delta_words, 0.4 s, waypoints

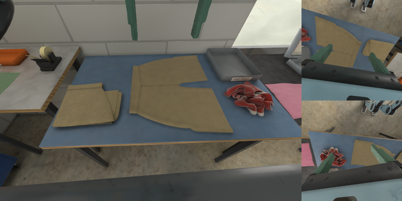R 452 238 181, -15 99 3, -91 -13 -39, 110. L 29 104 255, 0 100 0, -100 0 -7, 110. Base. Head -4 52. Camera 1331, 0 79 62, 100 0 0

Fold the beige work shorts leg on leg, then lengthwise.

R left 30 down 100 away 38 tipaway 2 ccw 26 L right 0 B500500500 E500499
